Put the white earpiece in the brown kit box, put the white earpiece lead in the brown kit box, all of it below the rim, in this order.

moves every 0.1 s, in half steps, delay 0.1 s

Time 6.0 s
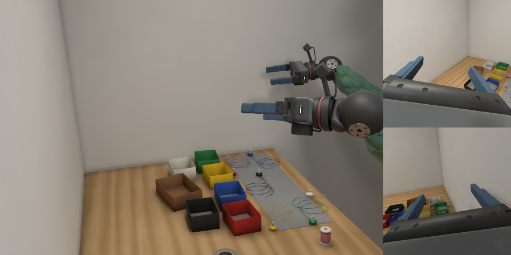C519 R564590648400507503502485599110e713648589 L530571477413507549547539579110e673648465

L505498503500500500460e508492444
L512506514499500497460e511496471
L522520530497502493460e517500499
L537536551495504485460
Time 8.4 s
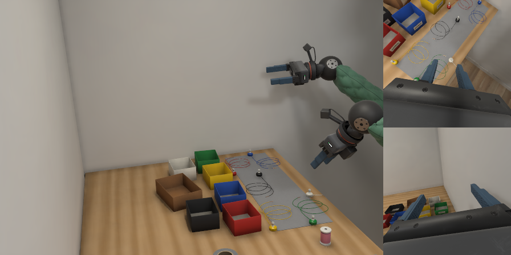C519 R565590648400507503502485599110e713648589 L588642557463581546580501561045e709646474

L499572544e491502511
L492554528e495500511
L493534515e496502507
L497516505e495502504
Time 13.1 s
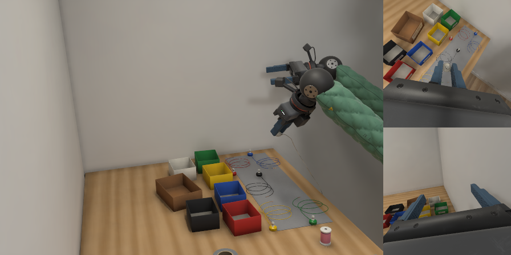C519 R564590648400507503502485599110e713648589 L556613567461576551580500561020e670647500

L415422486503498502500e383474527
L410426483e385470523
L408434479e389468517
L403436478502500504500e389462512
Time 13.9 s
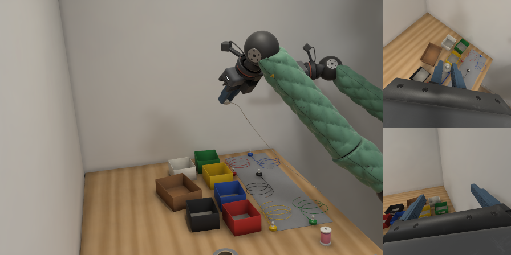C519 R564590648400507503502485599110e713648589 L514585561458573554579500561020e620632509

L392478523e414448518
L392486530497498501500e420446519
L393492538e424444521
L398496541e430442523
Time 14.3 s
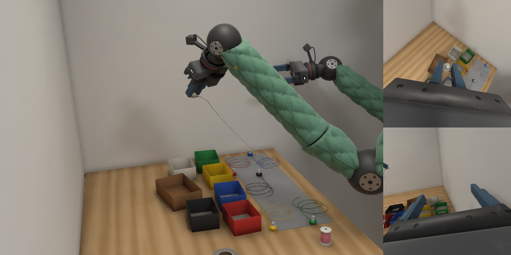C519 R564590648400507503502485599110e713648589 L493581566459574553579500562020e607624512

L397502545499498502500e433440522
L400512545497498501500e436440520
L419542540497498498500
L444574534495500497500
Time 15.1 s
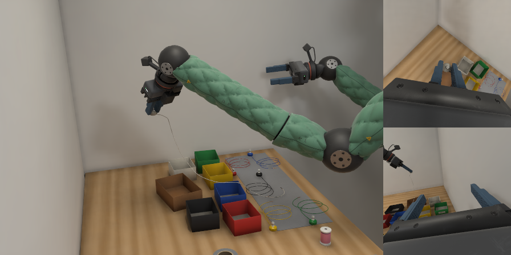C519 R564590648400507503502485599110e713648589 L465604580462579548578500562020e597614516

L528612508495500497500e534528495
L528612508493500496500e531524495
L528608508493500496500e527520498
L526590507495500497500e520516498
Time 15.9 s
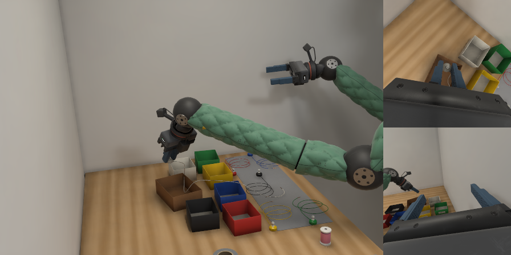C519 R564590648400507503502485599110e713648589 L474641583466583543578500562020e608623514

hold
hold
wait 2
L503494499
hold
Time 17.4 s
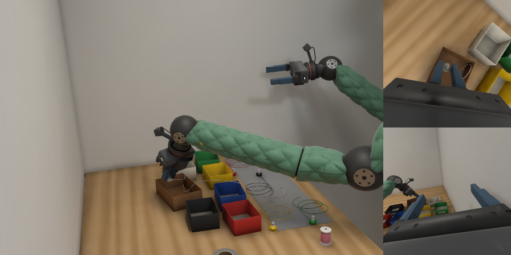C519 R564590648400507503502485599110e713648589 L473656580469587539578499563020e607623513

L507542511
L504532505
L503524502500500500512
L503512499
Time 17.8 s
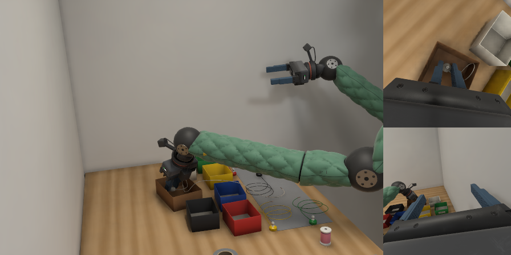C519 R564590648400507503502485599110e713648589 L474665582468586539578500563020e609624513

hold
hold
hold
hold
L502476497
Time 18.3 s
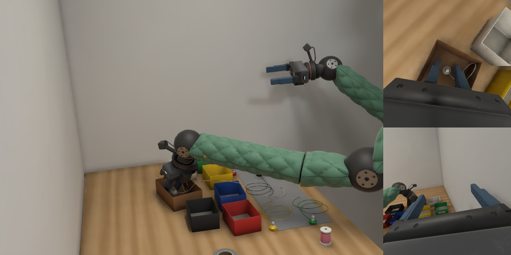C519 R564590648400507503502485599110e713648589 L474667582468586539578500563032e609624514

L504452493
L508422491
L516404486500500500497e493496496
L536402482501496503500e511508493
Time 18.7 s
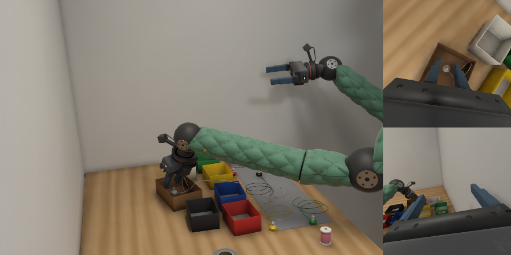C519 R564590648400507503502485599110e713648589 L475656581468586539577500563032e610625513

L561420476501492503500e537524492
L589454477503488502500e571542494
L605484477505484503500e604548517
L614506478504482505500e627546538
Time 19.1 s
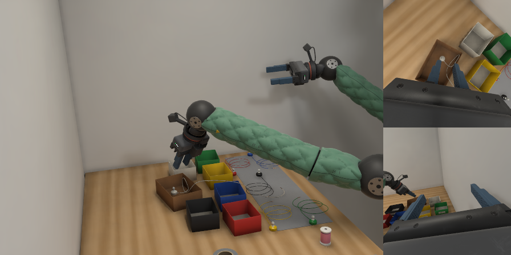C519 R564590648400507503502485599110e713648589 L486642577465585538574500567029e618630511

L616506479502482504500
L613508475502482504500e613538492
L616510475504482505500e604540456
L613516473504486505500e603536450
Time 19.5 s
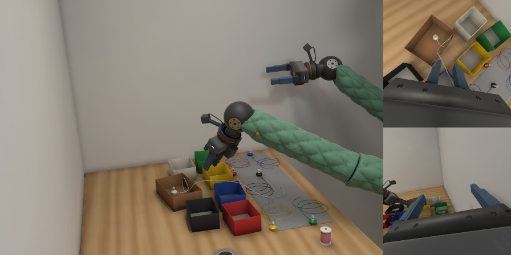C519 R564590648400507503502485599110e713648589 L512644572456583535564501577029e651642511

L611520472505490503500e599530446
L604524472504494505500e597522444
L591524474504498505500e593516451
L565518481504500505500e568508473
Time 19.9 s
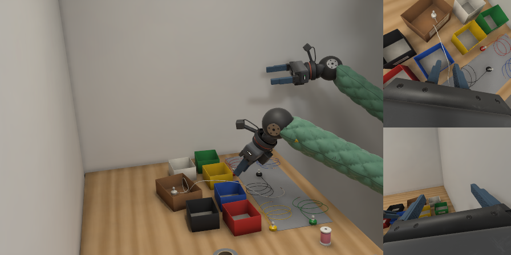C519 R565590648400507503502485599110e713648589 L534648566451580535559501581029e672647500

L543512487e543504484
L520506494
hold
L501498498
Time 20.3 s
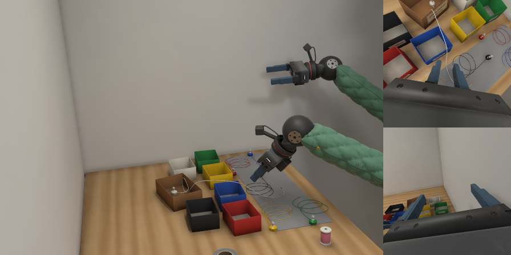C519 R565590648400507503502485599110e713648589 L541650564450579536559501581029e679648498

hold
hold
hold
L500510504502502501493
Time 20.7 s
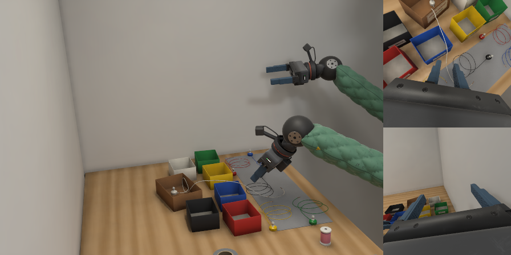C519 R564590648400507503502485599110e713648589 L541650564450579536559500581029e679648498

L495524509
L495536509
L495540509
L497542505e498500496
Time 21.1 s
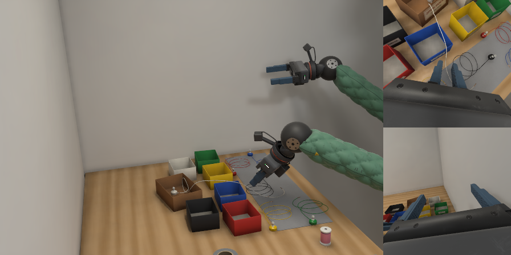C519 R564590648400507503502485599110e713648589 L540658566450579537559500581022e680648498

L499540502e497502493
L501532498e499502495
L503522499e498500499
L503510499
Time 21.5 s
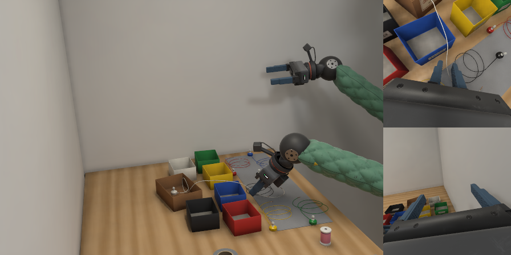C519 R564590648400507503502485599110e713648589 L540664566450578537559500581022e680648497

hold
L501498498
L501496498500500500478
hold
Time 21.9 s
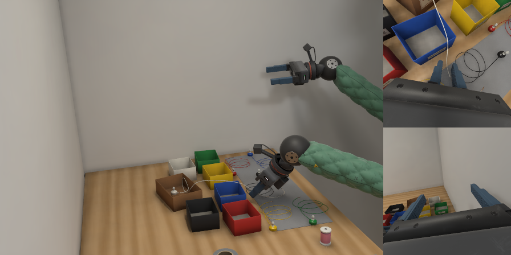C519 R564590648400507503502485599110e713648589 L540665566450578537559500581015e681648497

hold
hold
hold
hold
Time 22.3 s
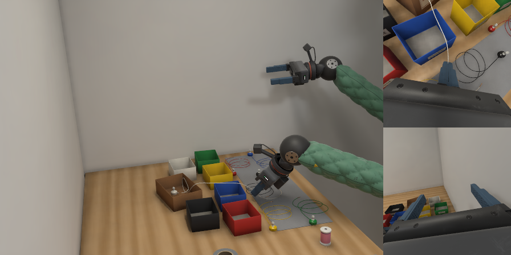C519 R564590648400507503502485599110e713648589 L540665566450579537559500581000e681648497

hold
hold
L501500498
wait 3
L501480498
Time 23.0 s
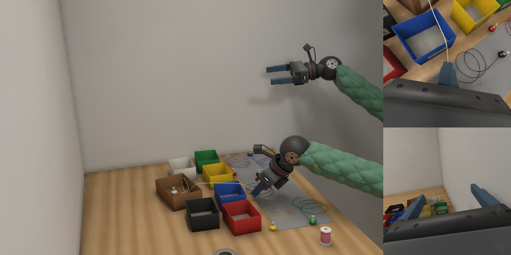C519 R564590648400507503502485599110e713648589 L540666566450579537559500581000e681648497

L501460498
L497432501e476498513
L490414501e460498515
L471406501500504500500e436496524
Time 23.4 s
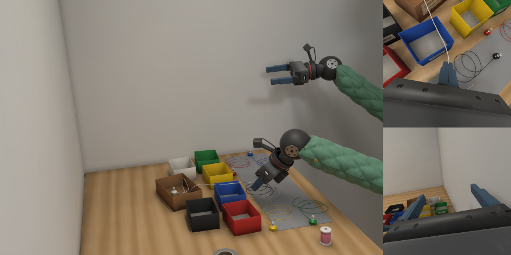C519 R565590648400507503502485599110e713648589 L540656566450578537559500581000e677648499

L453410504499510497500e420490538
L438410506499514497500e403484544
L432418508498514499500e401478547
L426426506498512499500e394476536
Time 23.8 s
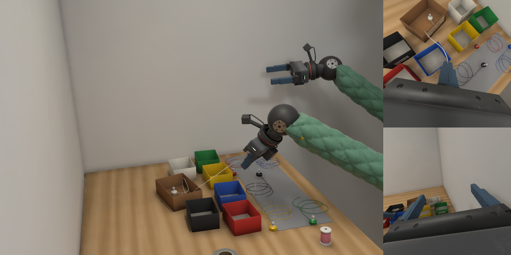C519 R564590648400507503502485599110e713648589 L531640567453579539564500577000e665646504

L418432508498512499500e385472523
L411444507498512499500e380468513
L406456508498512499500e382462510
L405466510499512497500e387458508
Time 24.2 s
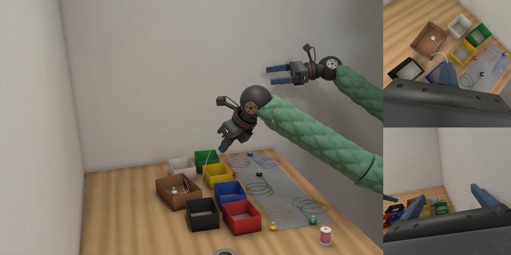C519 R564590648400507503502485599110e713648589 L511626569458580542571500570000e638639510

L400472510498512499500e388452507
L400476510498512499500e394450508
L402476511498510499500e397446507
L408476509500510500500
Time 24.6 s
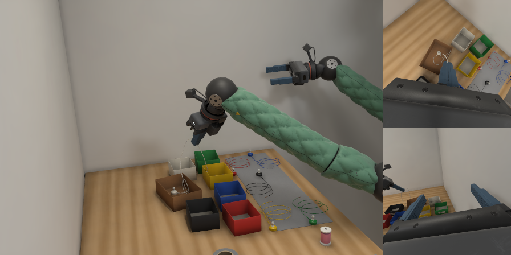C519 R564590648400507503502485599110e713648589 L490621572463581545577500564000e616629511

L420480508500508500500
L442484507500506500500
L466488505499504502500
L487492502
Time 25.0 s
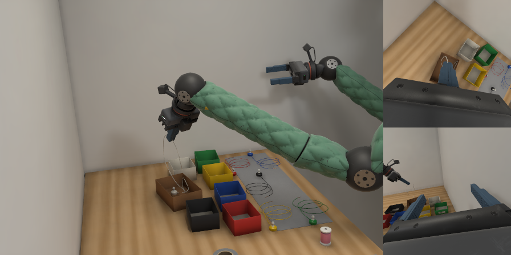C519 R564590648400507503502485599110e713648589 L475618574466582547581499559000e604621513

hold
L503496499500500500500
hold
hold
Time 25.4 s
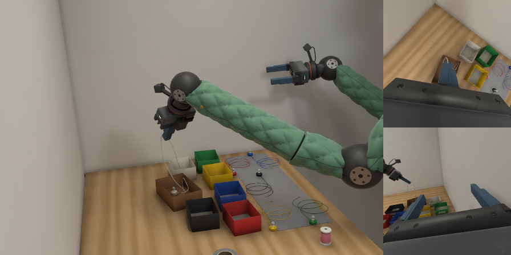C519 R564590648400507503502485599110e713648589 L474618574466582546581500559000e604621513

hold
L502496501
hold
hold
L506512506500502500500
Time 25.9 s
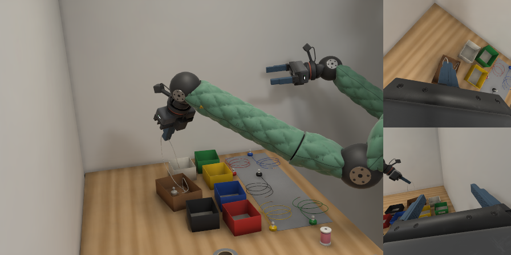C519 R564590648400507503502485599110e713648589 L474618574466582546581500559000e604621513

L510532511
L516556519498504499500e508508498
L519572523498506499500
L519588523498510499500
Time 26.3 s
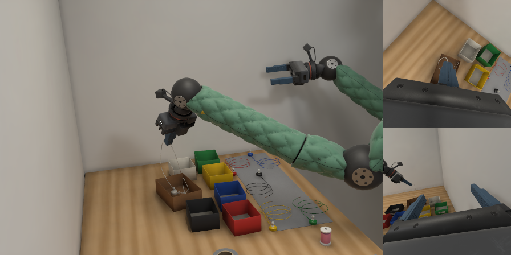C519 R564590648400507503502485599110e713648589 L475624576467582547582500558000e606622512

L518590513498510499500
L527590493500510500500
L537584474500512500500e527524467
L543578463495512497500e521522461
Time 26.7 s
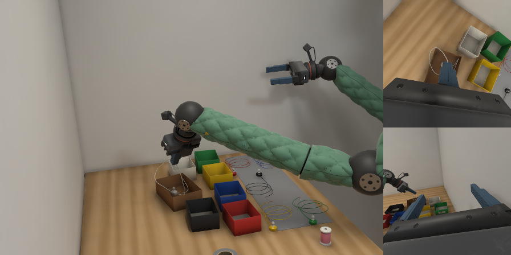C519 R564590648400507503502485599110e713648589 L479643578471583548585500552000e611626511

L540574461489512495500
L526566473489510495500
L509556485491506495500
L497540493
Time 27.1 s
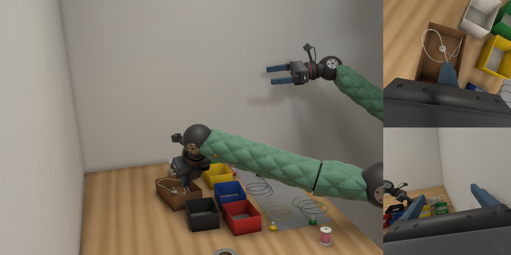C519 R565590648400507503502485599110e713648589 L486659571477586545589500545000e616631503

L493528496
L497512498
hold
hold
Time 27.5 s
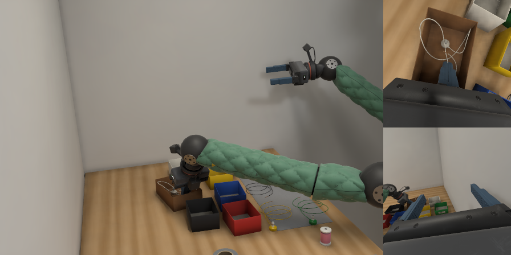C519 R564590648400507503502485599110e713648589 L485667570479587544590499544000e615631503

hold
hold
hold
L501496503
hold
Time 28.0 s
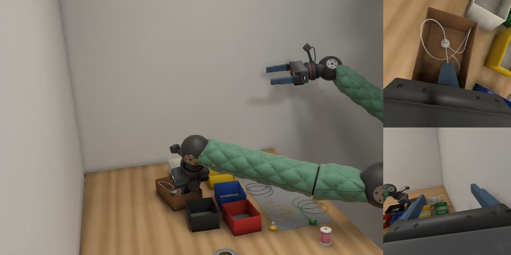C519 R564590648400507503502485599110e713648589 L485666570479587544590499544000e615630503

hold
hold
L502496501500500500518
hold
hold
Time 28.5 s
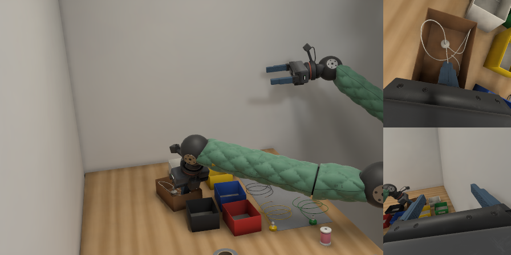C519 R564590648400507503502485599110e713648589 L485666571479587544590499544011e615630503

hold
hold
hold
hold
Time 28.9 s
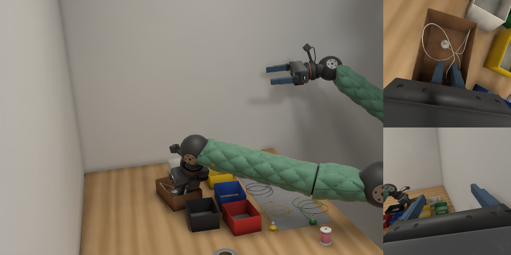C519 R564590648400507503502485599110e713648589 L485666571479587544590499544018e615630503

L503496499
L504496498
hold
L503496499
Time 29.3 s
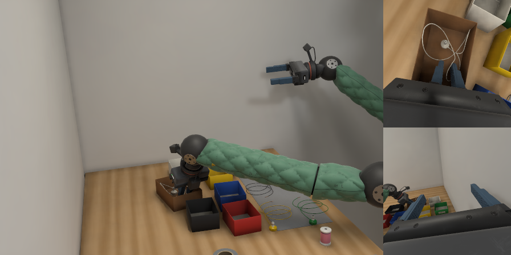C519 R564590648400507503502485599110e713648589 L485666571479587544590499544018e615630503

hold
hold
hold
hold
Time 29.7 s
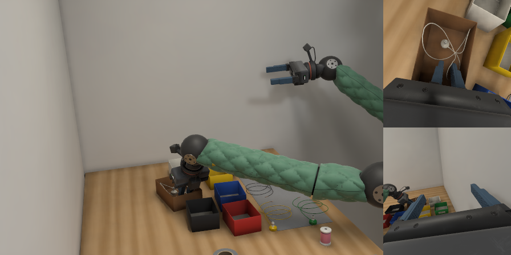C519 R564590648400507503502485599110e713648589 L485666570479587544590499544018e615630503

hold
hold
L503480499
L503460499
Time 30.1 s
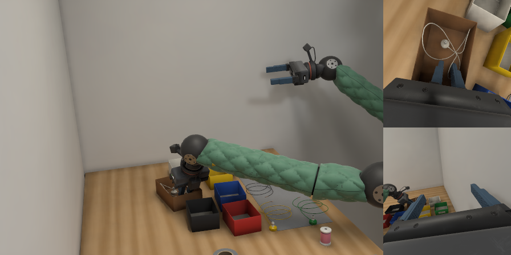C519 R564590648400507503502485599110e713648589 L485666570479587544590499544018e615630503

L502434501
L498420503497500501482e472482504
L477424519494502499500
L453446535489502495500
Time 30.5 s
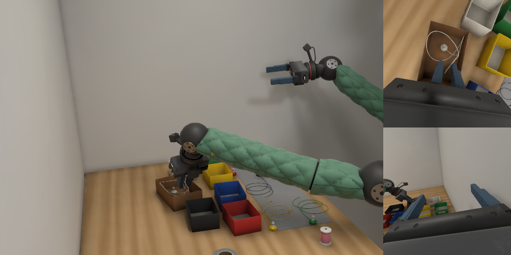C519 R564590648400507503502485599110e713648589 L485655571479588543590500544018e614629504

L440478545487500494500
L443500543487498494500
L461510533490500496500
L479506520494500499500
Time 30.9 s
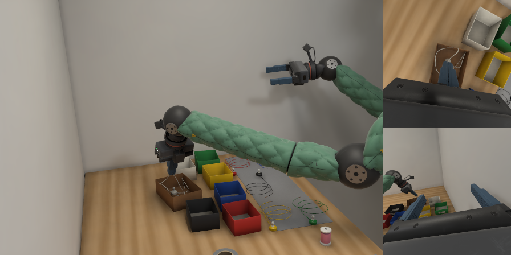C519 R564590648400507503502485599110e713648589 L473650580483592535590500544000e597616512

L493500507
hold
hold
hold
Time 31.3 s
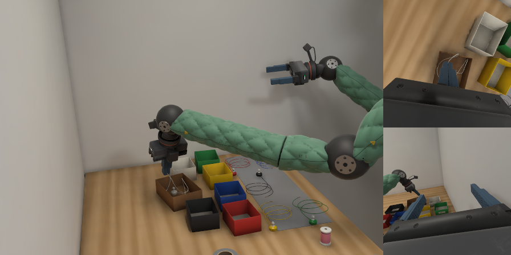C519 R565590648400507503502485599110e713648589 L471651581484593533590500543000e596614513

hold
hold
hold
L503496499
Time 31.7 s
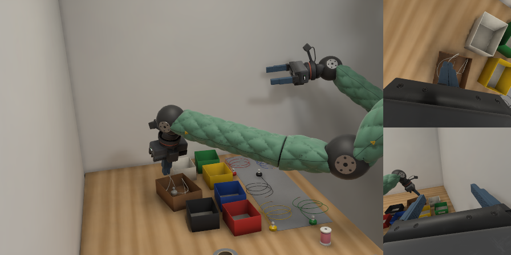C519 R564590648400507503502485599110e713648589 L471651582483593534590500543000e596614513

hold
L501498491502504501500
L498502476507510504500
L505510461511516505500
L523522455513518506500
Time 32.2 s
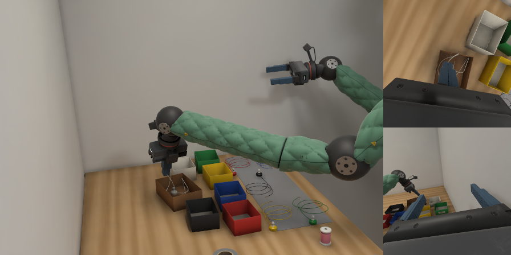C519 R564590648400507503502485599110e713648589 L470651580483592536591501541000e596615512

L541528464511518505500
L553536474510518504500e532534466
L551536482506514501500e529528471
L544538485504506500500
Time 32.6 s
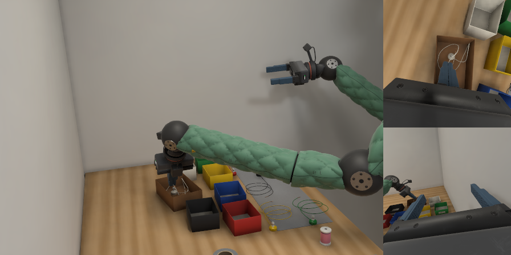C519 R564590648400507503502485599110e713648589 L477657572486588545596501529000e603623504

L534532490
L526528492
L518518494
L509506496
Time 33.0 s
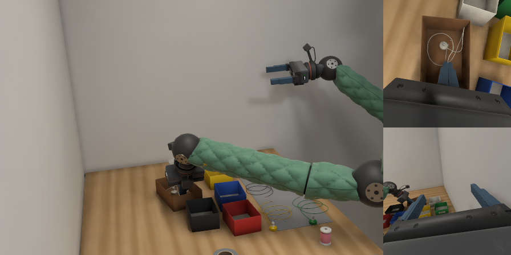C519 R564590648400507503502485599110e713648589 L484665569487587547597500526000e610628500

hold
hold
hold
hold
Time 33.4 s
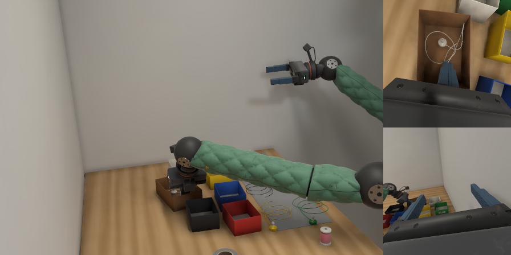C519 R564590648400507503502485599110e713648589 L485666569487587547597500526000e611629500

hold
hold
L502496501500500500535
hold
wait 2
